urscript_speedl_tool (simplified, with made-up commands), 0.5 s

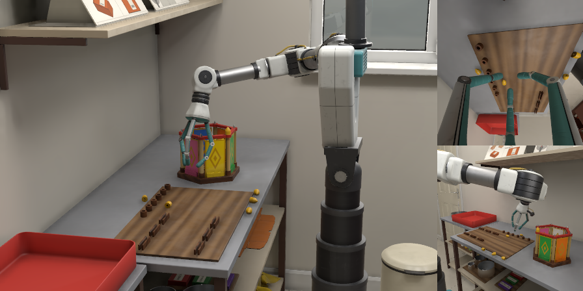R -101 667 2192, -16 92 -35, 69 -15 -71, 39, tips 0 -26 199, 23 13 200, -22 13 199. Base. Camera 793, 0 27 96, 100 1 0

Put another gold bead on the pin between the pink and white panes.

speedl(in_tool([-0.104, 0.019, 0.183, -0.14, -0.27, 0.20]), a=5)
rq_move(198)
set_thumb([0.000, 0.000, 0.000])
set_index([0.000, 0.000, 0.000])
set_middle([0.000, 0.000, 0.000])
set_base([0.000, 0.000, 0.000])
